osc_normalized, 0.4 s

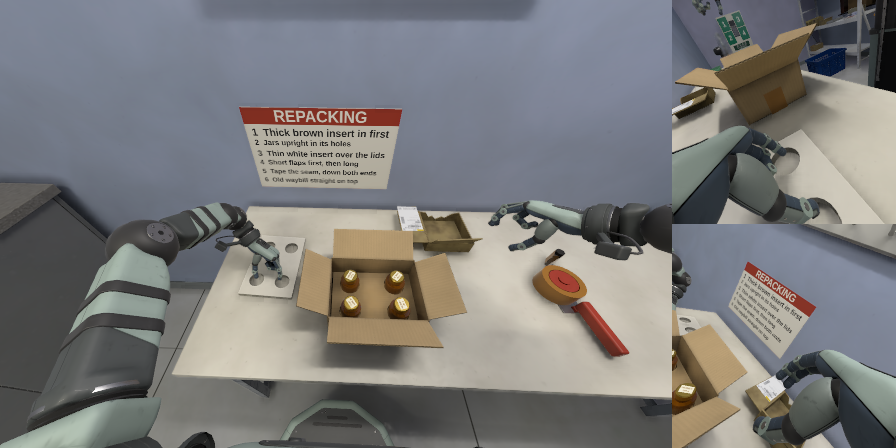R 454 -335 300, 11 39 -91, 91 32 25, 46, tips 13 10 104, 20 69 105, 5 69 105, -8 34 55. L 489 225 40, -48 2 -88, 4 100 1, 40, tips 13 -3 104, 13 -76 105, 5 -37 62, -8 -34 55. Base. Head 2 46. Camera 135 2 647, 69 3 -72, 4 -100 0

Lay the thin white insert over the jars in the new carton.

[0.000, 0.000, 0.000, 0.000, 0.000, 0.000, -0.15, 0.000, 0.000, 0.000, 0.000, 0.000, 0.000, 0.000, 0.000, 0.000, 0.000, 0.000, 0.000, 0.018, 0.018, -0.048, 0.002, 0.002, -0.014, 0.00, 0.000, 0.000, 0.000, 0.000, 0.000, 0.000, 0.000, 0.000, 0.000, 0.000, 0.000, 0.000, 0.000, 0.000, 0.000, 0.000, 0.000]
